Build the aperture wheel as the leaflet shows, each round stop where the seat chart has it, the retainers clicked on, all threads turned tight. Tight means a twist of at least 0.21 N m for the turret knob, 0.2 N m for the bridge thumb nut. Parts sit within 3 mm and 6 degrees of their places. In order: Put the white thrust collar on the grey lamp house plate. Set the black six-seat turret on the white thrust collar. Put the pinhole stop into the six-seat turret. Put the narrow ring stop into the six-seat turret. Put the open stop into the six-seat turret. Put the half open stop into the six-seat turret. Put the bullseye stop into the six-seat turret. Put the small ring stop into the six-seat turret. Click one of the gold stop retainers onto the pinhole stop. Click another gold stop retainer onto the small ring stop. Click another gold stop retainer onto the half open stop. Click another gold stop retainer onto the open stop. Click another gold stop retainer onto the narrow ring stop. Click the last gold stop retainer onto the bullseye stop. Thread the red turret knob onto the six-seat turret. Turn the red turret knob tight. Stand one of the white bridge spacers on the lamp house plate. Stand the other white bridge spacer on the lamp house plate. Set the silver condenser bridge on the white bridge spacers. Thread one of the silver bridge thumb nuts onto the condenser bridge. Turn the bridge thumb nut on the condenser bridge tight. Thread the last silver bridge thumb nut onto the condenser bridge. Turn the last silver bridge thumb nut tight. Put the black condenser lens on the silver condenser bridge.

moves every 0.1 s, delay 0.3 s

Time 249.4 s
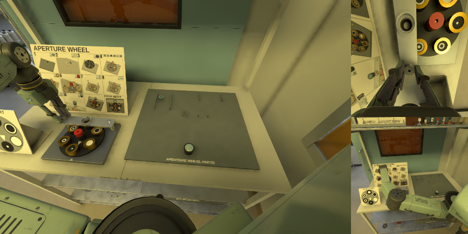C547 R385608349500600500485500401023e410551262

R500500500500532500500
R500500500500545500500
R500500500500551500500
R500500500500551500500
R500500500500550500500
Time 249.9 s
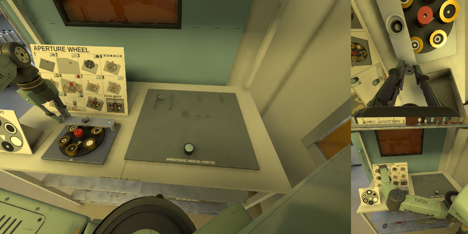C547 R385608349500600500448500415023e410553262

R501500500500551500500
R501500500500551500500
R501500500500552500500
R501500500500551500500
R501500500500551500500
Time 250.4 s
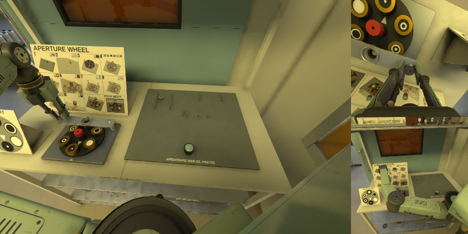C547 R385608349500600500400500493023e409557262

R501500500500551500500
R501500500500551500500
R501500500500551500500
R501500499500550500500
R501500499500551500500
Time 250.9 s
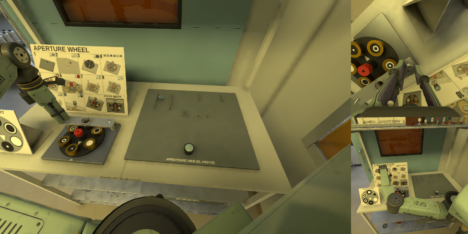C547 R385608349500600500437500578023e408560262

R501500499500550500500
R501500499500551500500
R501500499500551500500
R501500499499550500500
R501500499499551500500
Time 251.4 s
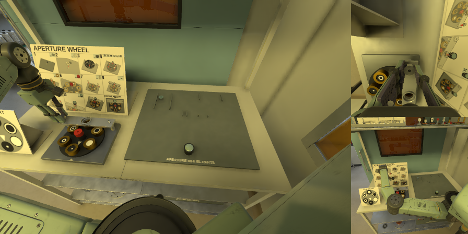C547 R385608349500600501527499596023e407562262

R500500499500551500500
R500500499500539500500
R500500499500520500500
hold
hold
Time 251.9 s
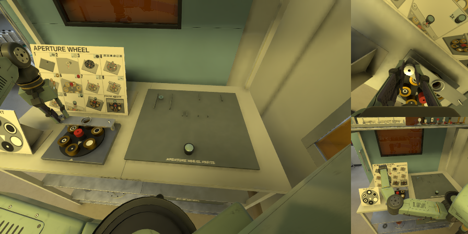C547 R385608349500600500591500541023e407564262

R500500499500500500510
hold
hold
hold
R500500500500496500500
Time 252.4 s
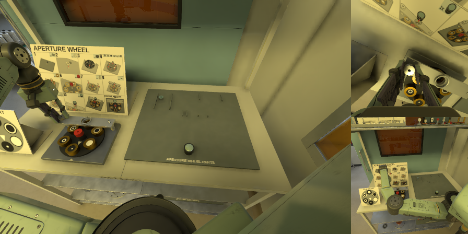C547 R385608349500600501593500536027e407564262

R500500500500478500500
R500500500500459500500
R500500500500451500500
R500500500500449500500
R500500500500449499500
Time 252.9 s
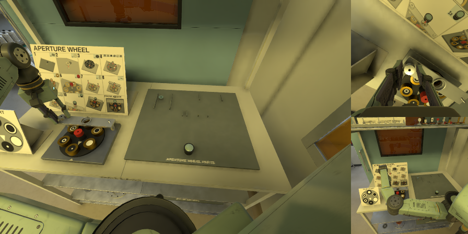C547 R385608349500600500578500563033e407563262

R500500500500449499500
R500500500500449500500
R500499501500450500500
R500499500500450500500
R500500500500450500500
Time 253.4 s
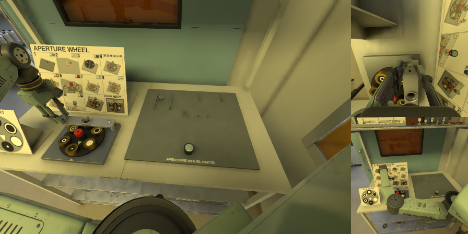C547 R385608349500600500493500600033e408561262

R500500500500449500500
R500500500500450500500
R500500500500449500500
R500500500500450500500
R500499500500449500500
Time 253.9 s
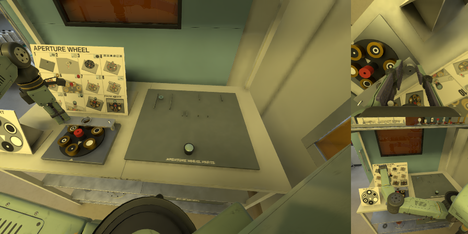C547 R385608349500600500415500553033e408558262

R500500500500450500500
R500500500500450500500
R500500500500449500500
R500500500500448500500
R500499500500449500500
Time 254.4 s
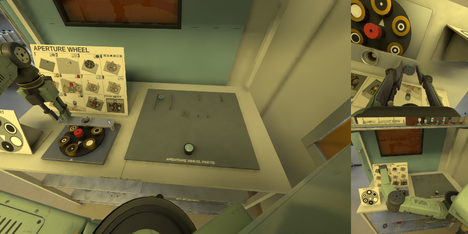C547 R385608349500600500407500463033e409555262

R500499500500449500500
R500500500500454500500
R500500500500471500500
hold
hold
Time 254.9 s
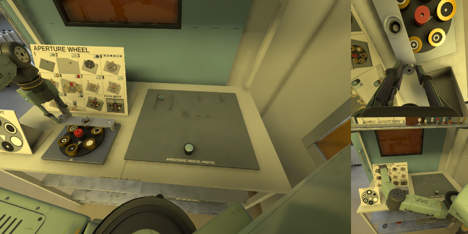C547 R385608349500600500476500403033e410551262

R500500500500500500480
hold
hold
hold
hold
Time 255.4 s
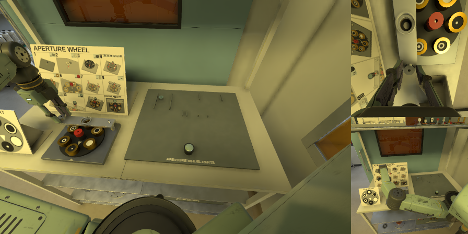C547 R385608349500600500485500401026e411551262

hold
hold
hold
R500500500501503500500
R500500500501521500500
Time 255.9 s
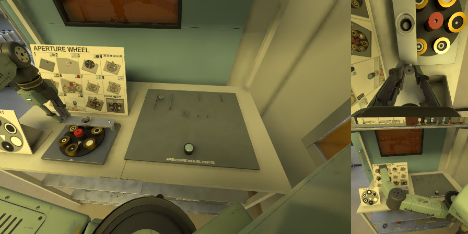C547 R385608349500600500485500401023e411551262

R500500500500540500500
R500500500500549500500
R500500500500550500500
R501500500500550500500
R501500500500551500500
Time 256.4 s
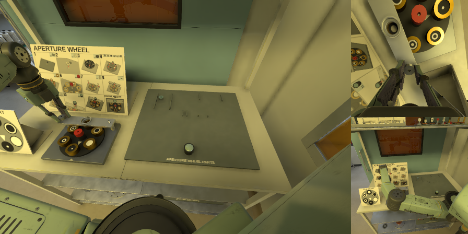C547 R385608349500600500439500421023e410553262

R501500500500551500500
R501500500500550500500
R501500500500551500500
R501500500500551500500
R501500500500552500500
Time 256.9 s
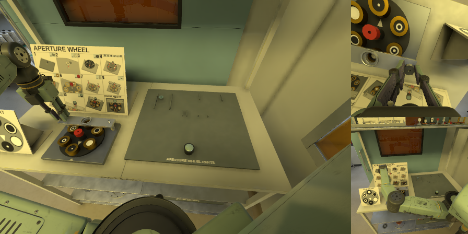C547 R385608349500600500400500502023e409556262

R501500500500551500500
R501500499500551500500
R501501499500550500500
R501501499500551500500
R501501499500550500500
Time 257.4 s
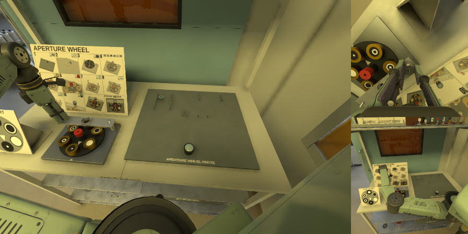C547 R385608349500600500444500583023e408559262

R501501499500551500500
R501501499500551500500
R501501499500550500500
R501501499500552500500
R500501499500551500500
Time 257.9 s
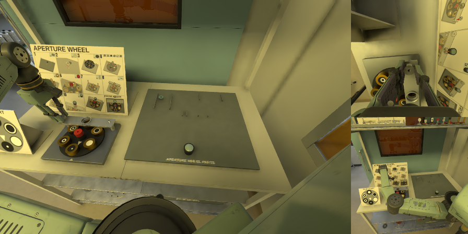C547 R385608349500600500534500594023e407562262

R500501499500547500500
R500501499500529500500
R500501499500511500500
hold
hold
